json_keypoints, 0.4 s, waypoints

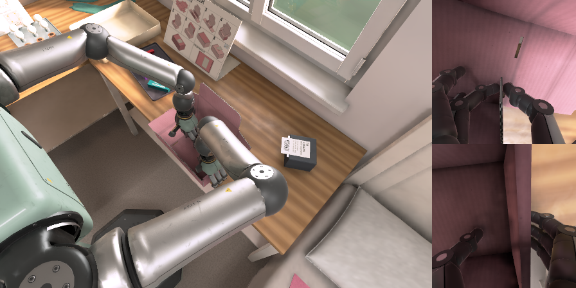R 484 -105 802, 3 -5 -100, -6 -100 5, 68, tips 0 -42 145, 23 43 147, 0 44 147, -23 43 147. L 533 96 810, 0 4 -100, -14 99 4, 3, tips 0 7 144, 23 -65 146, 0 -13 143, -23 -68 146. Base. Camera 227 -364 1696, 36 33 -87, 72 -69 3
{"right": {"points": [479.7, -99.3, 921.6, 486.1, -61.3, 799.8, 481.0, -148.7, 803.8], "thumb": [0.0, -41.9, 144.6], "index": [23.0, 43.1, 146.9], "middle": [0.0, 43.5, 146.6], "ring": [-23.0, 43.4, 146.6]}, "left": {"points": [532.7, 91.2, 929.4, 531.3, 107.3, 810.0, 534.5, 85.0, 809.0], "thumb": [0.0, 6.9, 144.2], "index": [23.0, -64.8, 145.9], "middle": [0.0, -13.4, 143.1], "ring": [-23.0, -68.0, 145.9]}, "base": [0.0, 0.0, 0.000]}

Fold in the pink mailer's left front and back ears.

{"right": {"points": [479.6, -95.1, 906.5, 486.9, -56.7, 782.1, 479.7, -158.0, 792.3], "thumb": [0.0, -56.1, 146.2], "index": [23.0, 43.8, 146.9], "middle": [0.0, 43.8, 146.6], "ring": [-23.0, 43.7, 146.6]}, "left": {"points": [519.5, 108.7, 1010.3, 524.8, 158.1, 892.4, 519.6, 69.6, 888.5], "thumb": [0.0, 45.3, 143.3], "index": [23.0, -73.7, 146.1], "middle": [0.0, -43.7, 146.6], "ring": [-23.0, -74.5, 145.9]}, "base": [0.0, 0.0, 0.001]}
